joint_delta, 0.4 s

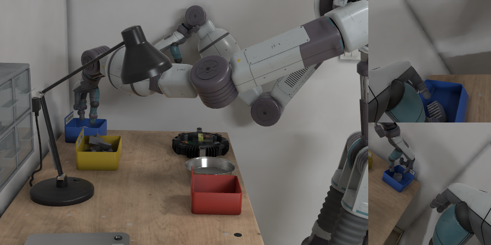R joints 33 11 11 116 17 -107 -9, 645 -321 207, 0 0 -100, 99 10 0, 119, tips 21 -14 152, 30 130 154, 6 130 155. L joints 68 6 -53 50 55 -58 -13, 888 -89 84, 1 0 -100, -71 70 -1, 30, tips 21 -24 153, 22 -93 155, 9 -56 86. Torso joints 569. Base. Camera 396 1662 567, 8 -96 -27, -100 -9 3

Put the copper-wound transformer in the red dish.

L446585498713513432529503t500502500i499498500m500501506 B500500500
